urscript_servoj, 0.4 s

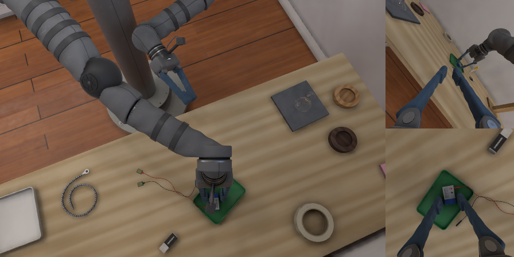R joints 64 8 -49 27 59 -86 -94, 756 -257 31, 21 -17 -96, -70 -71 -3, 40. L joints 44 13 -99 106 -1 -106 -14, 492 -86 103, 95 -19 -25, 1 -79 62, 15. Camera 771 -350 914, -23 23 -95, 73 68 -2
servoj([1.1251, 0.1335, -0.8600, 0.4712, 1.0310, -1.5080, -1.6444]) # right
rq_move(173) # right
servoj([0.7601, 0.2188, -1.7308, 1.8534, -0.0211, -1.8423, -0.2480]) # left
rq_move(224) # left

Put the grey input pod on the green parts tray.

servoj([1.0120, 0.3092, -0.7076, 0.8220, 1.2039, -1.6567, -1.4995]) # right
